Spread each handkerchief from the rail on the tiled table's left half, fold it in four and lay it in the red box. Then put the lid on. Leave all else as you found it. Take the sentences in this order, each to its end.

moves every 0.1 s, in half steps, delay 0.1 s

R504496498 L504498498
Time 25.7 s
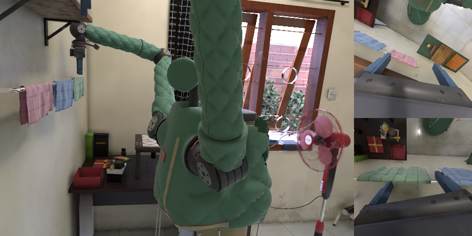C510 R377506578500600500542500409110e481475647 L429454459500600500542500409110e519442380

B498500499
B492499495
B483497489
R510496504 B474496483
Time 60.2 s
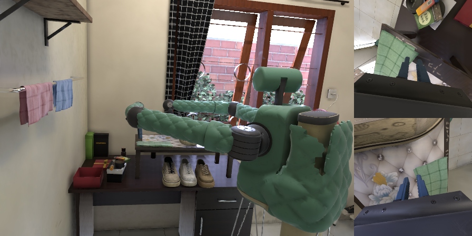C510 R494608682504597478515477404020e618556711 L445615671517594470459534585020e460554562

R515456495519500504500 L488488475497444494540
R515464495517500502500 L488492475495444493540
R514466497517500502500 L488492478495442493500
R515470498517500502500 L486492476494442495500
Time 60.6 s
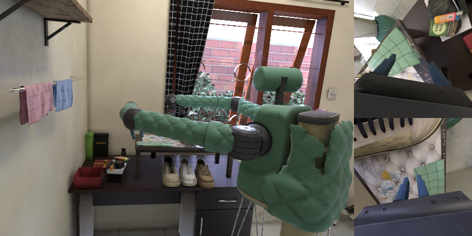C510 R497600681501600491515491402020e621547711 L442613666532592478430539560088e456555555

R517468496517500502500 L486492476496444496500e491514478
R518468495517500502500 L488490475497444494500e489510474
R518466495519500504500 L486490476497444494500e489514471
R518466495519500504500 L488492478495444493500e490516469
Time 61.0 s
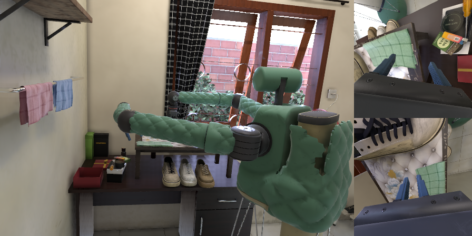C510 R500594681500600504515504401020e623541711 L439612661542590491413543525088e452556544

R521464492520500502500 L489494482497448492500
R531464487524500503500 L494502483498456490500
R540458480528500505500 L502508486498466487500
R552448467536500506500e512446490 L514516488499480483500
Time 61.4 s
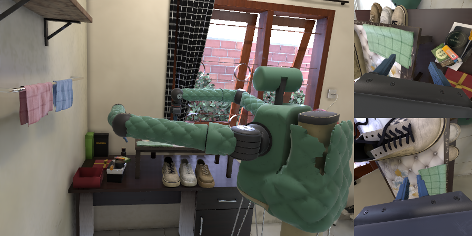C510 R505587679497598520515520403020e626533710 L437612657549587505413549492088e449558533

R565440456543500507500e512434484 L522524491502490480500
R569438452546500507500e509434481 L527530492503498479500
R572438449546500507500e505434477 L528532493505500477500
R563442455541500505500e500428470 L525530493503500479500
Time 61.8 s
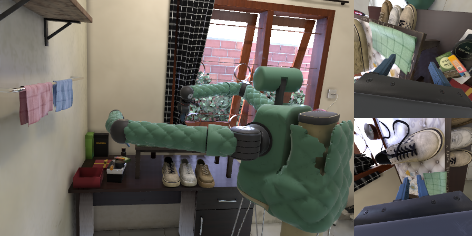C510 R518575670492587549513550414020e631519707 L441618655561579509422561487088e448565529

R556450460537500504500e501408457 L521526495504500481500
R540464472524500503500e500420459 L515514498502500489500
R528474482514500502500e497448470 L511508497501500493500
R515486492e494478486 L508502500
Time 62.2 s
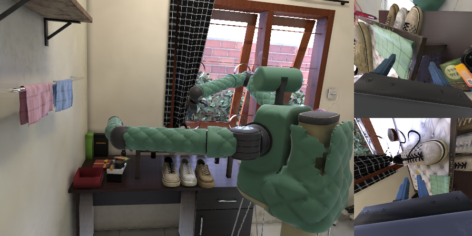C510 R528566662489572568511569429020e633500699 L444623654569571511430570489088e448572528

R507496498501500499500e490500496
Re489510500
hold
hold
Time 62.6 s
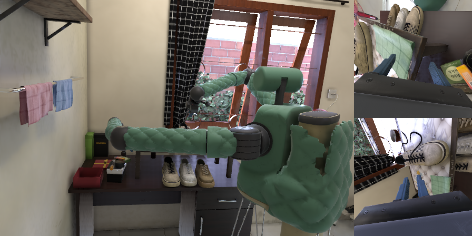C510 R529565662489571569511570430020e634496697 L445624654570570511431571489088e448573528

hold
R506496497 L503494497
L503494497
R504498498
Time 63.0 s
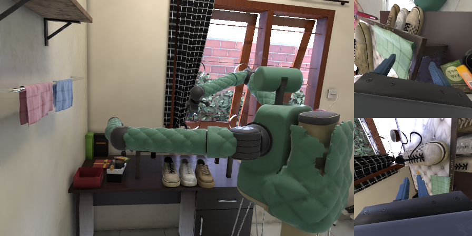C510 R529565661489571569511570430020e634496697 L445624654570570511431571489088e448572528

hold
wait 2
L501500501
L497504503
L495508506
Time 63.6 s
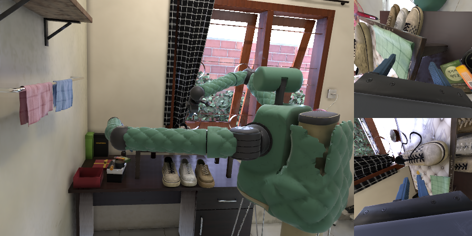C510 R529565661489571569511570430020e634496697 L444624654570570511431571489088e448572528

L495512506
L496512504
L494508500
L489502498
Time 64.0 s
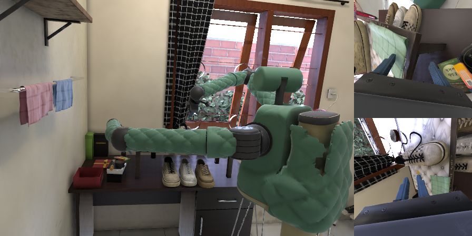C510 R529565661489571569511570430020e634496697 L442627655570570511431571489088e448574530

L484500496e507504531
L477498495e508504529
L470498494e508506532
L473496494e508510532
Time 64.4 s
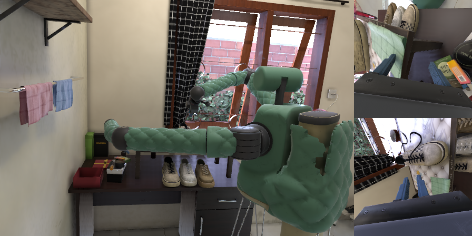C510 R529565661489571569511570430020e634496697 L437627654570570511431571489088e449574532

L481492496e508506529
L501488499e505500524
L520484502
L541476505
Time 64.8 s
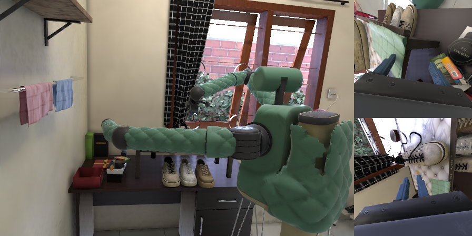C510 R529565661489571569511570430020e634496697 L435626654570570511431571489088e449573532

L553472508
L548466507
L538460506
L523456505
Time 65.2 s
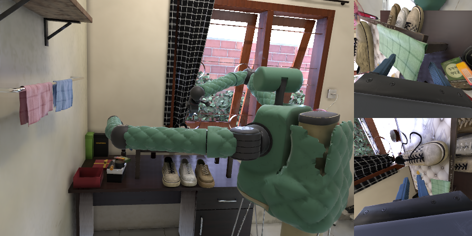C510 R529565661489571569511570430020e634496697 L444621655570571511430571489088e448571529

L511454502e504486522
L506462500
L504472498500500500460
L501486499500500500460
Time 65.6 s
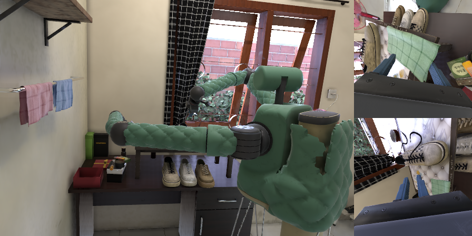C510 R529565661489571569511570430020e633495697 L446613656570571511430571489088e448567529

L499492499500500500460
L496502499
L494506497500500500460
L491508498500500500460
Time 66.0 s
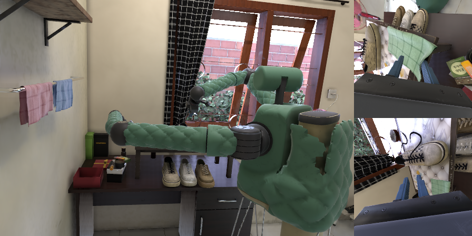C510 R529565661489571569511570430020e633495697 L445613656570570511431571489048e448567529

L491508498500500500460
L494508497500500500474
L499504499
hold
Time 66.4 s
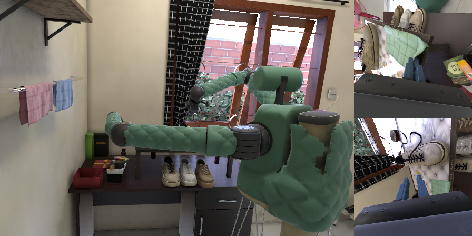C510 R529565661489571569511570430020e633495697 L443615655570570511431571489002e448569529

hold
L503496500
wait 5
L504498501
hold
hold
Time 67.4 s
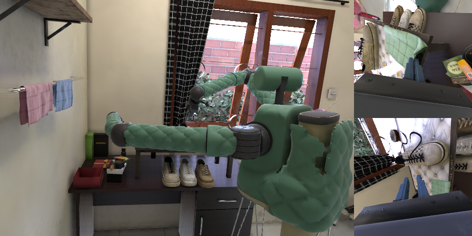C510 R529565661489571569511570430020e633495697 L443615655570570511431571489002e448569530

hold
L508488500500500506500
L516478501499500510500
L530460503498500520500e500464508
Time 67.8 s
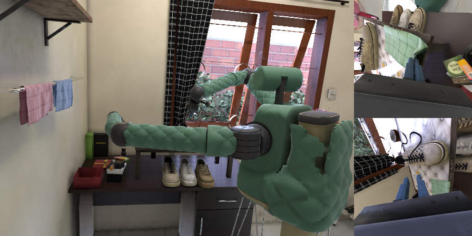C510 R529565661489571569511570430020e633495697 L444614656569572511429570489002e448568529

L540446504495500528500
L554438506493500537500
L567442507492500544500
L575454510492500550500
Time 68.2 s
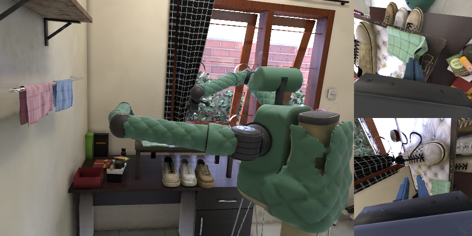C510 R529565661489571569511570430020e634496697 L453604657551585508416552486002e447557527

L580472511492500553500e514432532
L583492511492500553500e519434545
L583508511492500550500e522444553
L583526511492500547500
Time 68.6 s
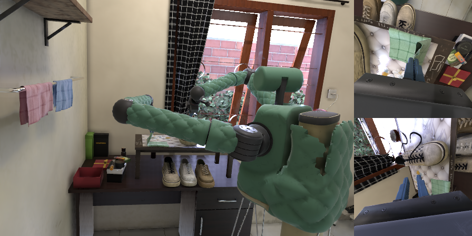C510 R529565661489571569511570430020e634496697 L469600659515599503403516484002e450541530

L578536510492500544500
L570542507493500540500
L560544506494500536500
L547540505495500528500e525492564
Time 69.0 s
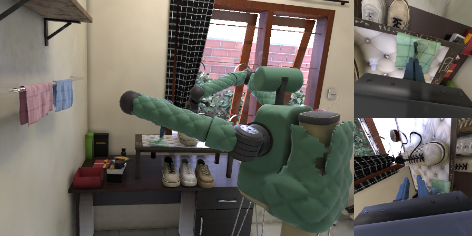C510 R529565661489571569511570430020e633496697 L485609661484599497403484484002e455533542

L535532503498500520500e522498556
L524522500499500513500
L514514499499500507518
L507506498
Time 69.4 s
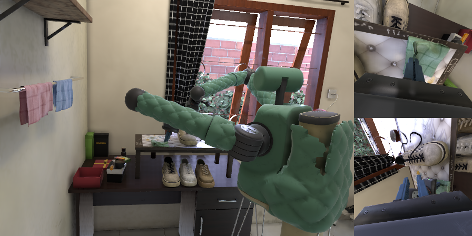C510 R530565661489571569511570430020e633496697 L491616662471596496406471484002e459530551

L504500498499500501500
hold
hold
L506494500501500499500
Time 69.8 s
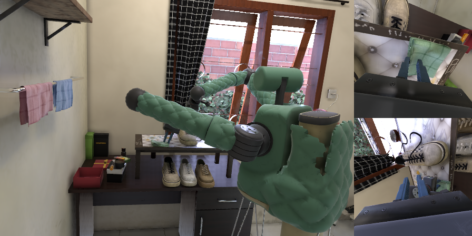C510 R530565661489571569511570430020e633496697 L492616662470595495406470484020e459530553

L513492501501500496500
L518486498502494491500
L521478495504488487500
L514470488506478481500
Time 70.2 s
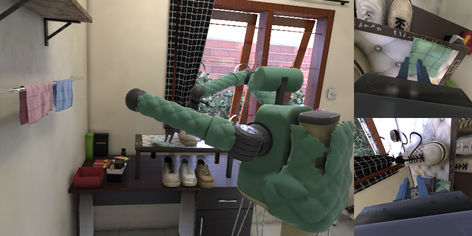C510 R530565661489571569511570430020e633496697 L494615662474597495405474481020e459531552

L506464484508468477500
L498462479512458475500e481514458
L492462476513452474540e478514447
L489470474517450475540e475522439
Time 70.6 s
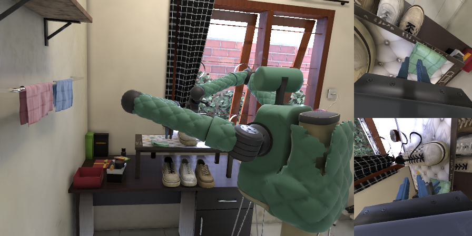C510 R529565661489571569511570430020e633496697 L495608659491600498410491456020e456532545

L489484474520450478540e475530436
L492498473525452482540e476534432
L495506473528452485523e479532429
L496510472528452488500
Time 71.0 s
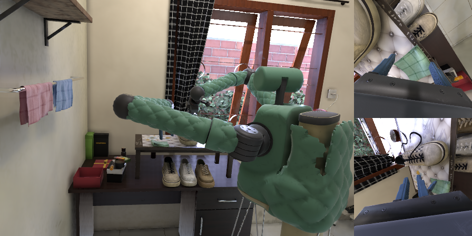C510 R529565661489571569511570430020e633496697 L492606653505599514432513428092e451536529

L495510473529452489500
L495510473531450487500
L493510472528452488500
L492510473528452488500
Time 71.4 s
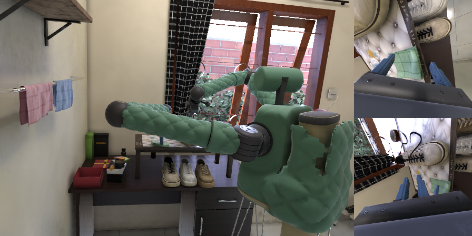C510 R529565661489571569511570430020e633496697 L491608647504593537464536414092e447542511

L492510473529452489500e495534441
L492512476529454489500e496532445
L492514482526458489500
L491522498525468491500
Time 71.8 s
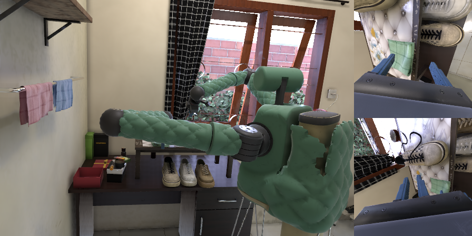C510 R529565661489571569511570430020e634496697 L488611642496583556498556417092e446548496

L492530514524478495500
L494536527520488499500
L497534535516494501500
L500524530511498502500
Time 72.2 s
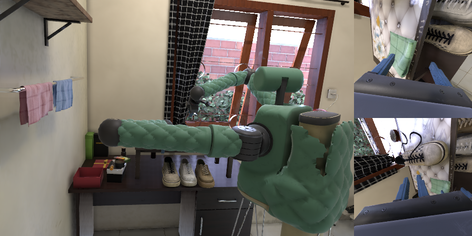C510 R529565661489571569511570430020e634496697 L486618646490574567512568427092e445557493

L501514517509500502500
L502504507
hold
hold
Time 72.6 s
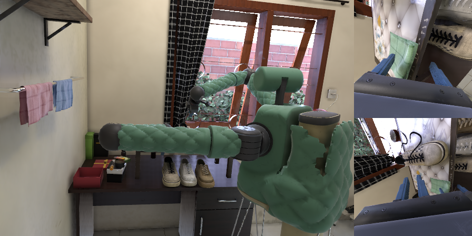C510 R529565661489571569511570430020e634496697 L485621649489570570512571431092e445562495

hold
hold
hold
L503498500
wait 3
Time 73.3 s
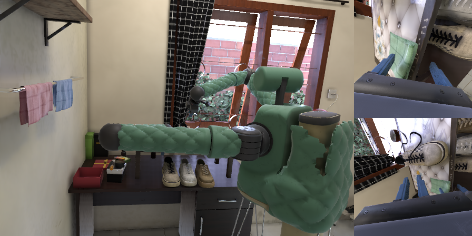C510 R529565661489571569511570430020e634496697 L485622649489570570511571431092e445563495

L503504500e499498507
L503510500
L504516498
L503518497
L504516496
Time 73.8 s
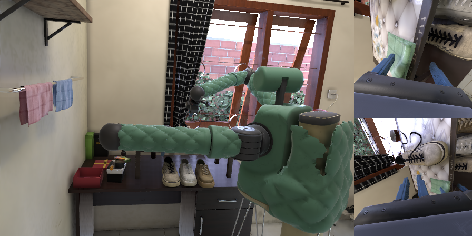C510 R529565661489571569511570430020e634496697 L486624649489570570511571431092e445563496

L504510493
L507504487
L506500479
L507498469
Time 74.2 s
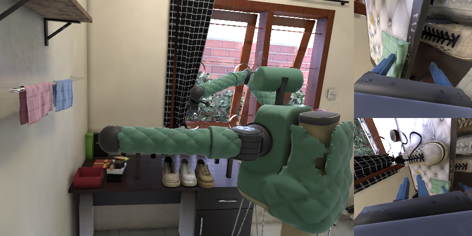C510 R529565661489571569511570430020e634496697 L486627648489570570511571431092e445565494

L508498464
L509498467e502496480
L507496474e501492484
L505490491e500494500
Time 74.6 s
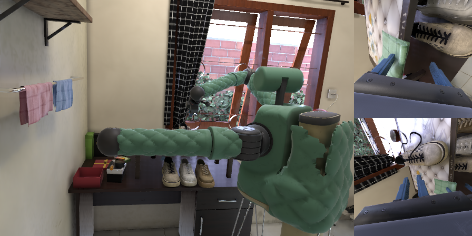C510 R529565661489571569511570430020e634496697 L487627641489570570512571431092e445565488

L502486510e498496514
L497478533
L495476550
L496470551
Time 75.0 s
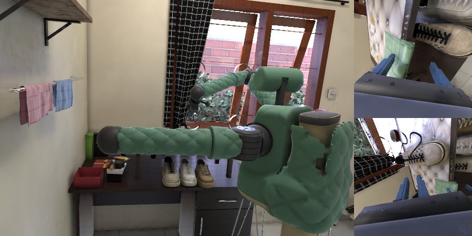C510 R529565661489571569511570430020e634496697 L487625642489570570511571431092e445563490

L496464543
L498454526
L500452511e499476513
L503458503e500476508
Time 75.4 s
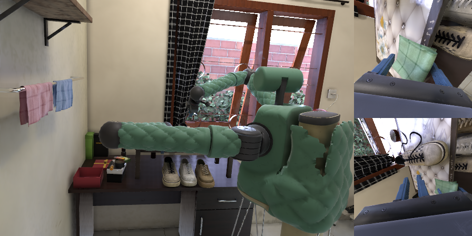C510 R529565661489571569511570430020e633496697 L485618651489570570512571431092e445560497

L503466500500500500460
L504482498500500500460
L504492498500500500460
L504504493500500500460
